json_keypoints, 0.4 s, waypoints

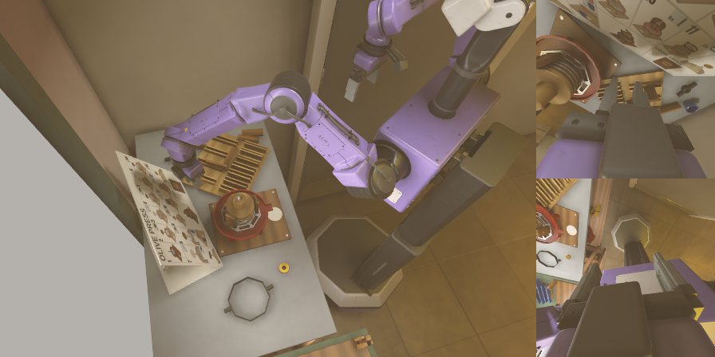R 259 40 432, 0 0 -100, 0 -100 0, 94. L 498 505 171, -4 -1 -100, 100 4 -4, 29. Base. Camera -37 732 1085, 35 -38 -86, -71 -70 2
{"right": {"points": [259.5, 40.4, 551.9, 259.5, 97.4, 431.8, 259.5, -16.6, 431.9]}, "left": {"points": [502.2, 505.9, 291.4, 522.1, 505.6, 170.6, 473.3, 503.9, 172.4]}, "base": [0.0, 0.0, 0.000]}

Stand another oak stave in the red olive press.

{"right": {"points": [259.5, 40.1, 551.8, 259.5, 97.0, 431.8, 259.4, -17.0, 431.8]}, "left": {"points": [541.9, 482.8, 281.5, 559.0, 472.2, 160.7, 515.2, 493.8, 162.5]}}
